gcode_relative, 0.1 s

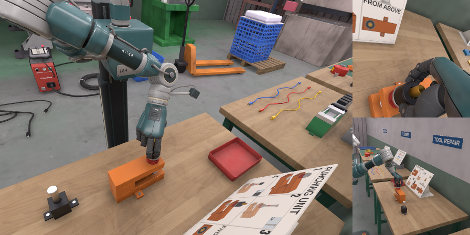R 498 -85 153, -1 -2 -100, 75 -67 1, 38, tips 15 21 124, 24 73 126, 6 75 126, -10 40 66, -21 39 59. Base. Camera 832 -311 593, -60 52 -61, 57 81 14

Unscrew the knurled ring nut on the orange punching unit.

G91 G1 X0.0 Y0.0 Z0.0 A0.0 B0.0 C0.0 S21.7
M100 (thumb) 0.9 16.5 -4.8
M100 (index) -0.8 -7.5 -1.8
M100 (middle) -1.0 -7.9 -2.8
M100 (ring) 0.0 0.0 -2.0
M100 (little) -0.2 1.0 -1.9
